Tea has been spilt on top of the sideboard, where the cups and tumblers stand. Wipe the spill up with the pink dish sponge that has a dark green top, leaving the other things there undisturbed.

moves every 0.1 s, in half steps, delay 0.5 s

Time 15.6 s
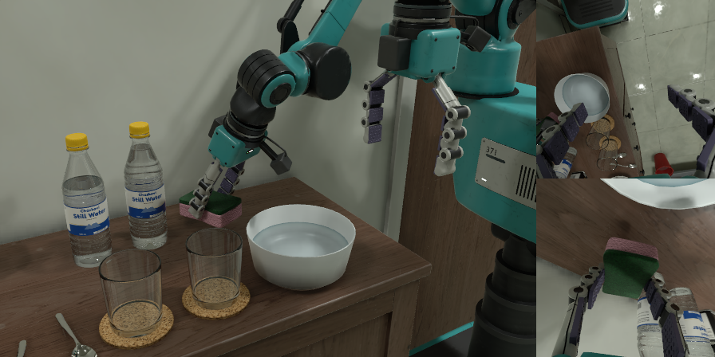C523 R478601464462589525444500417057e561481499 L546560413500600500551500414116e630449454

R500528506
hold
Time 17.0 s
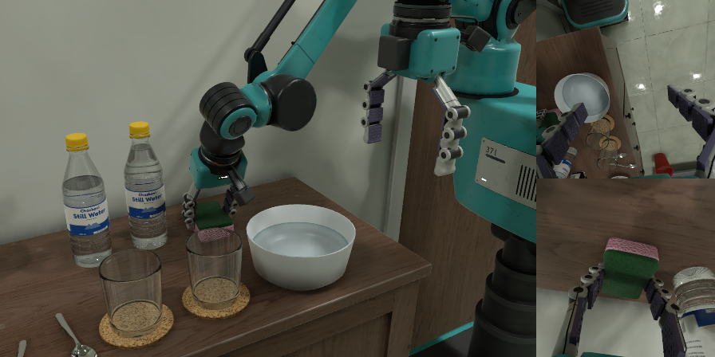C523 R476612472481589541409500458057e553496496 L546560414500600500551500414116e630449454

R503460503
R512434507
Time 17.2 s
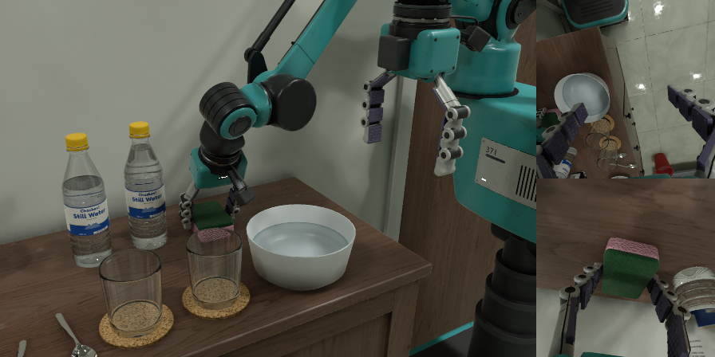C523 R476612472481589541409500458080e553496496 L546560413500600500551500414116e630449454

R526416515500502500500
R544412525500504500505
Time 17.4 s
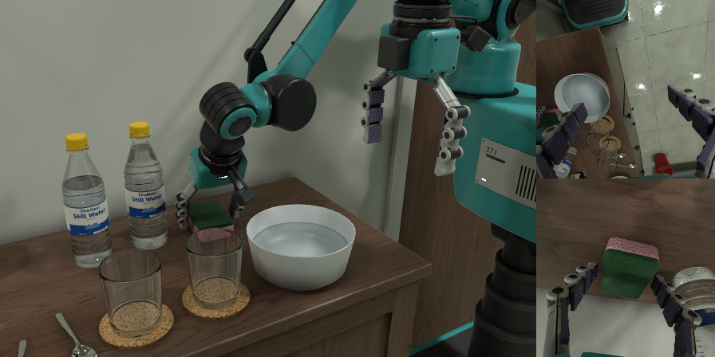C523 R476612471481589541409500458084e553496496 L546560413500600500551500414116e630449454

R564420535
R567424536502502501523
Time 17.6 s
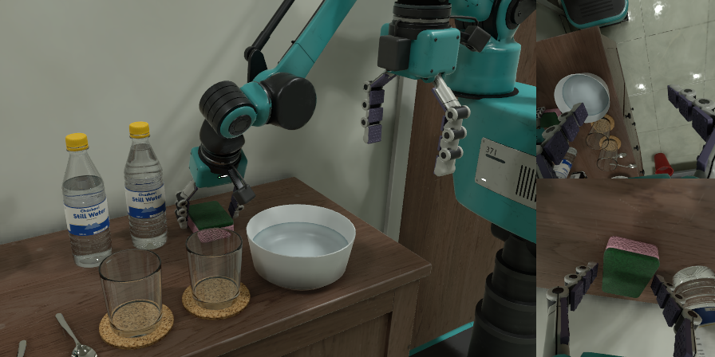C523 R476611472481589541409500458084e553496496 L546560413500600500551500414116e630449454

R560420533
R542416524500498500515
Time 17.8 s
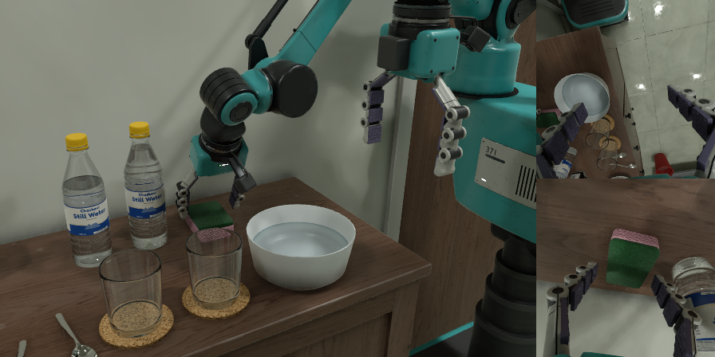C523 R477605472481589541409500458084e554492497 L546560413500600500551500414116e630449454

R527422513500498500500
R515440506
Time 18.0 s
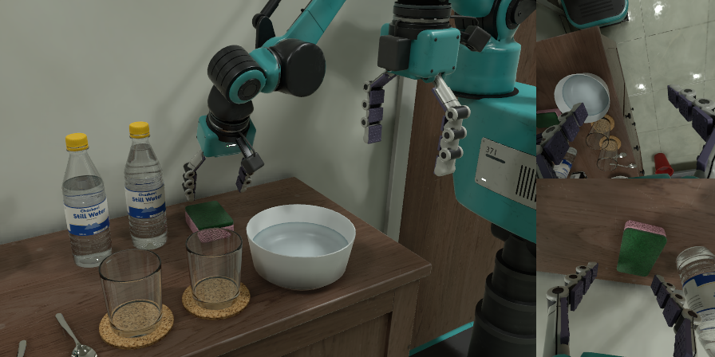C523 R480597474482589541409500459084e557485500 L546560414500600500551500414116e630449454

R506466502
hold
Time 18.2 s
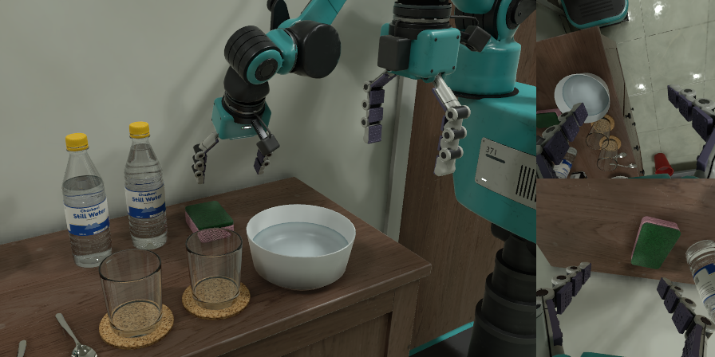C523 R487591478482589541409500459107e562477502 L546560414500600500551500414116e630449454

hold
hold
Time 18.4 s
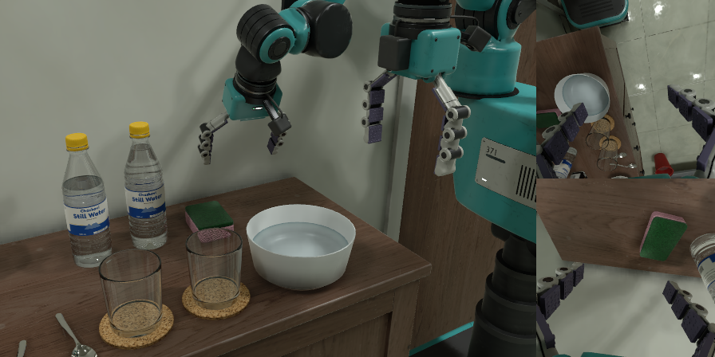C523 R490584479481589541409500459116e566470505 L546560414500600500551500414116e630449454

hold
hold
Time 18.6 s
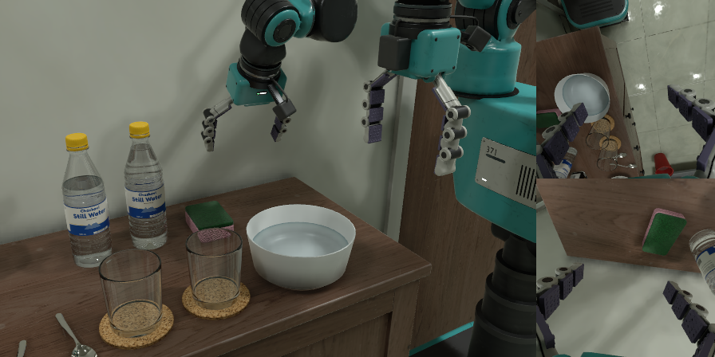C523 R491579480481589541409500459116e569466508 L546560414500600500551500414116e630449454

hold
hold
